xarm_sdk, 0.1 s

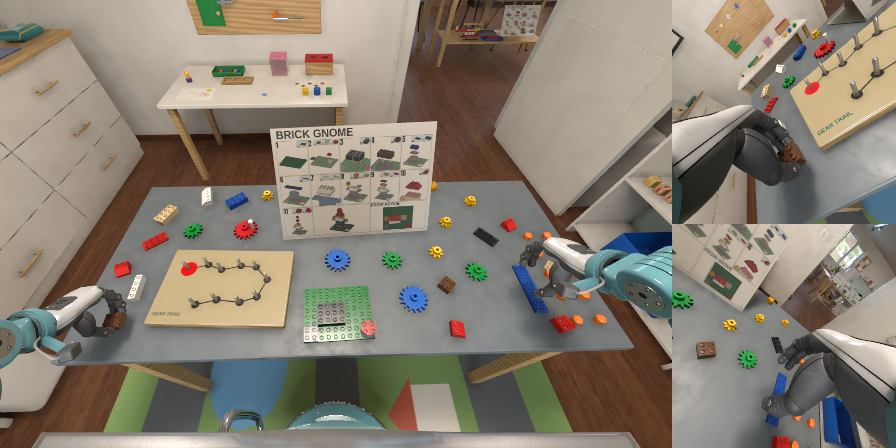R 389 -401 144, 1 0 -100, 99 -15 1, 54, tips 15 13 124, 24 81 126, 7 81 125. L 329 470 68, 0 1 -100, -99 -13 0, 26, tips 15 -26 124, 24 -67 125, 7 -67 125. Base. Head 0 52. Camera 138 0 632, 62 0 -78, 0 -100 0
right.set_servo_cartesian([389.4, -401.2, 144.1, 179.7, 0.0, 81.6])
right.set_gripper_position(475)
right.move_thumb(15.0, 12.5, 124.2)
right.move_index(23.9, 80.8, 125.6)
right.move_middle(6.7, 81.4, 125.1)
left.set_servo_cartesian([328.6, 470.4, 67.9, -179.9, 0.4, -82.7])
left.set_gripper_position(232)
left.move_thumb(15.2, -25.7, 124.4)
left.move_index(24.3, -66.8, 125.4)
left.move_middle(7.1, -66.9, 125.3)
base.move(0.0, 0.0, 0.0)
head.move(0.0, 51.6)

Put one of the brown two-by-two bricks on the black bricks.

right.set_servo_cartesian([389.3, -401.2, 144.2, 179.7, 0.0, 81.6])
right.set_gripper_position(477)
right.move_thumb(15.0, 12.6, 124.2)
right.move_index(23.8, 80.7, 125.6)
right.move_middle(6.6, 81.8, 125.0)
left.set_servo_cartesian([332.3, 437.4, 110.6, -179.9, 0.0, -90.7])
left.set_gripper_position(102)
left.move_thumb(17.0, -45.2, 118.8)
left.move_index(22.8, -56.8, 122.8)
left.move_middle(6.3, -56.5, 121.7)
base.move(0.1, -0.2, 0.0)
